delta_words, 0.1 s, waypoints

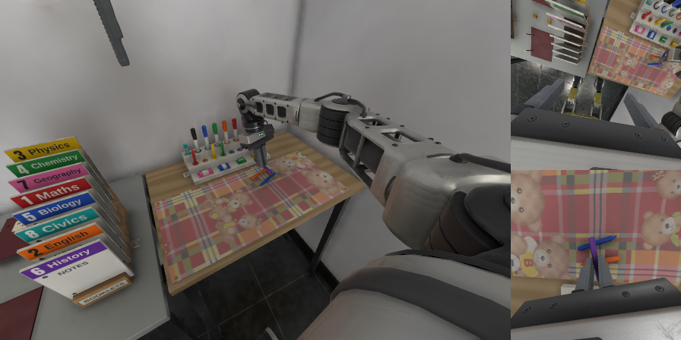R 24 404 521, 21 96 -20, -71 0 -70, 10. L -219 41 241, 0 100 0, 81 0 58, 110. Base. Head -36 40. Camera 460, 0 64 77, 100 0 0

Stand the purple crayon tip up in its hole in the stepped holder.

R left 5 up 12 away 7 tipaway 5 tipleft 6 close 1 L right 0 B499500500 E500499
